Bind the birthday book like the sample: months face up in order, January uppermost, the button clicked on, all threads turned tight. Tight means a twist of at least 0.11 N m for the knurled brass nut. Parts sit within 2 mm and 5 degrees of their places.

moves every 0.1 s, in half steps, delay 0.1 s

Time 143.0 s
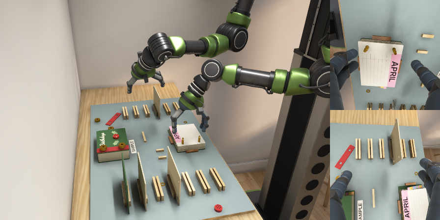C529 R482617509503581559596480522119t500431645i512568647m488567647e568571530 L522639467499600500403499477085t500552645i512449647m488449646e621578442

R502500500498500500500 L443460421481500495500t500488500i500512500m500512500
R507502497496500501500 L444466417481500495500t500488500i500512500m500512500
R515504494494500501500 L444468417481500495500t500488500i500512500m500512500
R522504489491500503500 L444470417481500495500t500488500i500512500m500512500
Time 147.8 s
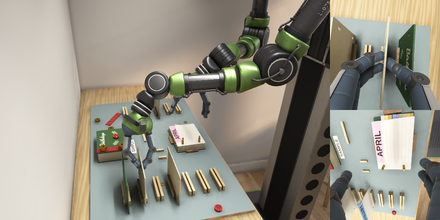C529 R523629479479597493595522522119t500431645i512568647m488567647e601577558 L483633412510589455402499478000t500507645i512492647m488492646e581569442

R497476479491500521500 L497392522
R496474475489500523500 L495384532
R496470473486500526500 L498384540501498494500
R495468469485502530500 L503394547502498486500
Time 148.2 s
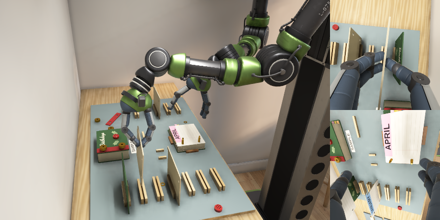C529 R522624474465593488591536520119t500431645i512568647m488567647e601577559 L482613416510589455402500478000t500507645i512492647m488492646e581569443

R495464465485502532500 L511430548504496474500
R497462453485500534500 L519470547503494464500
R504462430483500536500 L526498544504492458500
R514464405483500536500 L528506545505492456500
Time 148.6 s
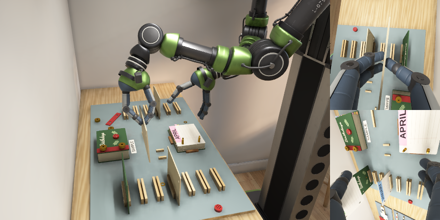C529 R520618466447583480582556515119t500431645i512568647m488567647e599577559 L486605425528586457405518475000t500507645i512492647m488492646e573565446

R523470386485500532500 L530508545505494456500
R522474380488500527500 L530510543505494454500
R502474381489500521500 L530510543505494454500
R478474388491500517500 L530510543505492456500
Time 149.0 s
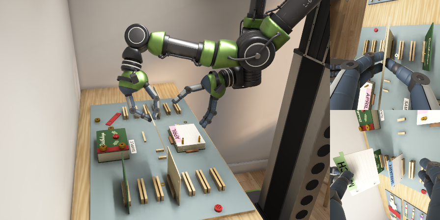C529 R522612446433570474570570510119t500431645i512568647m488567647e594578545 L491607432552575460415544472000t500507645i512492647m488492646e563558449

R463476412494500511500 L530510545505492456500
R462482442497500508500 L530510543504492458500
R474490472 L525508538503494464500
L520504529502496474500
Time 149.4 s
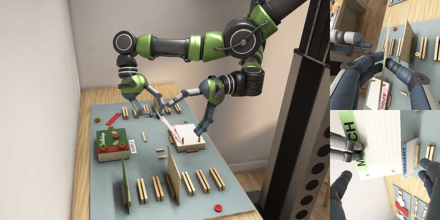C529 R515609433429566473566575508119t500431645i512568647m488567647e591576532 L497609439571560464430565470000t500507645i512492647m488492646e554550452

L513500518
L509498507501500494500
R502498500
hold
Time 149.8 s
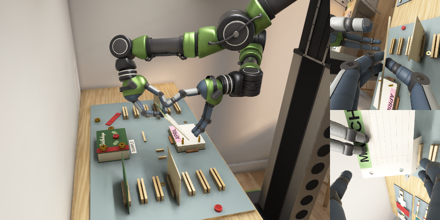C529 R515609433429565473566575508119t500431645i512568647m488567647e590576532 L498609442575555464435570470000t500507645i512492647m488492646e551547454

hold
hold
hold
R494508499500498500500 L502498502
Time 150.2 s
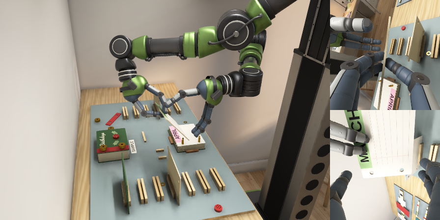C529 R515609433429565473566575508119t500431645i512568647m488567647e590576532 L498609441575555464435570470000t500507645i512492647m488492646e551547453

R486516496502498500500
R479524493
R475522490
R481518493
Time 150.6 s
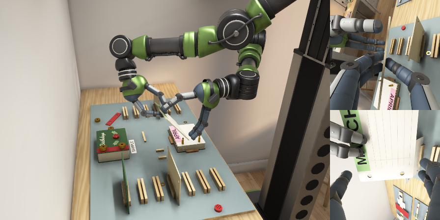C529 R511613432430566473566575509119t500431645i512568647m488567647e589575529 L498609442575555464435570470000t500507645i512492647m488492646e551546454

R489512494t500504500i500497500m500497500 Lt500484491i500516492
Rt500511500i500489500m500490500
R500500500t500505501i500498500m500497500
Rt500502500i500499500m500499500
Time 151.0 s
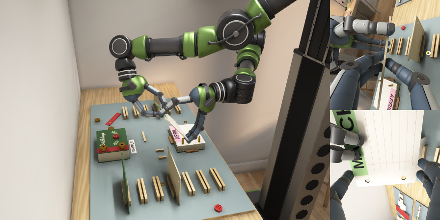C529 R510614431430566473566575509109t500437646i512563647m488563647e588575528 L498609442575555464435570470000t500507645i512493646m488492646e551546454

Rt500504501i500498501m500498501
Rt500511501i500492501m500492501
Rt500517502i500487502m500487502
Rt500517502i500487502m500487502
R502500500t500517501i500487501m500487501
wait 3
L502496500t500488494i500512494m500511495
Lt500496498i500504498m500504498
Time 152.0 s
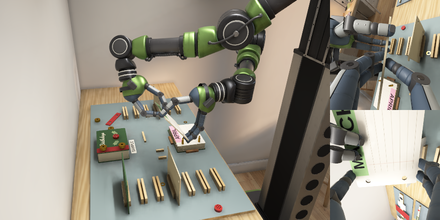C529 R510614431430566473566575509105t500440645i512561647m488561647e588575528 L498609442575555465435570470000t500508645i512492646m488492646e551547454

Lt500501500i500499500m500499500
L500496500t500502500i500498500m500498500
R510508503 L496490499t500503500i500497500m500497500
R517516507 L492486499t500504500i500496500m500496500
R524524514503500496500 L490482499t500506500i500494500m500494500
R525526522503500490500 L490482499m500496500
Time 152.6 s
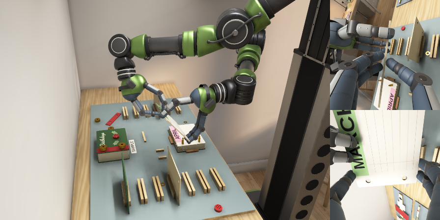C529 R511616431430566473566574509105t500440645i512562647m488562647e589575529 L497607441575555464435570470006t500512645i512489647m488488646e550545454

R520526541509500479500 L490482497500500502500t500504500
R517524559512500472500 L491486495499500506500t500505500i500496500m500496500
R514522569513500466500 L498496488500502512500t500512500i500488500m500488500
R515522573516498462500 L507506481499502518500t500513500i500488500m500487500
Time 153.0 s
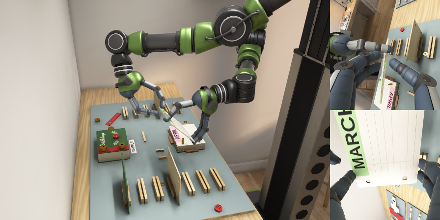C529 R515621439439576477575565513105t500440645i512562647m488562647e591577536 L494605440574557464433568470017t500518645i512483647m488484646e550545453

R515524573516498462500 L516516474500504526500
R516526571516498462500 L521520467499506532500
R516532569515500464500 L524524463499506534500
R518538567516500462500 L524524461499506536500
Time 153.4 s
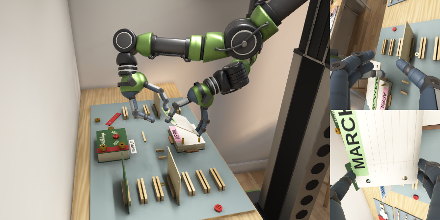C529 R518627452459590483588544518105t500440645i512562647m488562647e592577543 L496608436563568463422557472039t500529645i512473647m488472646e563558450

R520548568516500462500 L522526461499506536500
R520554568516500462500 L522526459498508538500
R523558566515500464500 L522526459498508538500
R523558564515498464500 L524526461499506536500
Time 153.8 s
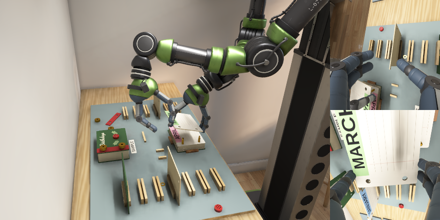C529 R522635464481598492596520521105t500440645i512562647m488562647e594578546 L499613428544581461410537475040t500529645i512472647m488472646e578568446

R520550554513498470500 L521522469498504530500
R514536539509500477500 L515516478499504522500
R509520522 L508508487498504514500
R504508511503500494500 L503502494499502506500
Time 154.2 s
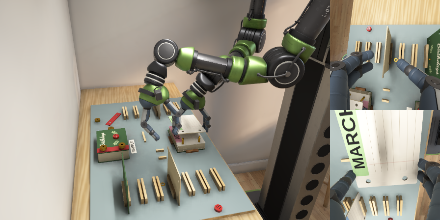C529 R525644473499600498597502523105t500440645i512562647m488562647e594578547 L501617423528587459405521478040t500529645i512472647m488472646e589572444

hold
hold
hold
R500504498506502501500 Lt500505500i500495500m500495500
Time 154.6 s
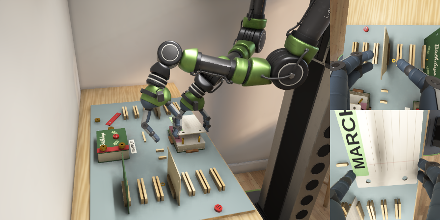C529 R526645473500600499597500523105t500440645i512562647m488562647e594578547 L501617422527587459404519478040t500529645i512472647m488472646e589573444

R501508496512502504500 Lt500513500i500486500m500487500
R501516496 Lt500521500i500479500m500479500
R502522498 Lt500525500i500474500m500474500
R502524500 Lt500527500i500472500m500477500
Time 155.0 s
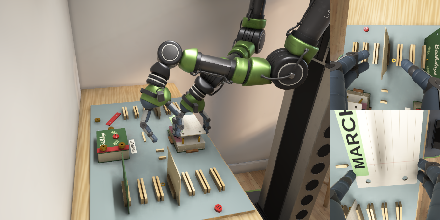C529 R525647473499600504598500522105t500440645i512562647m488562647e592578545 L501617422527587459404519478070t500544645i512457647m488457647e589573444

R502526502 Lt500518500i500479499m500479500
R502526500 Lt500512500
R502530502
R502526500 Lt500503500i500498500
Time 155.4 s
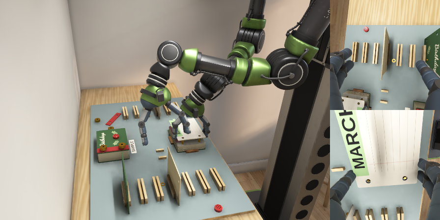C529 R525652473499600504598500522105t500440645i512562647m488562647e591577544 L501617422527587459404519478117t500567646i512434647m488433647e589573444

R502520500t500512502i500490502m500490502
R500510500t500504501i500497501m500497501
R500504500t500499500i500501500m500501500
Rt500498500i500502500m500502500
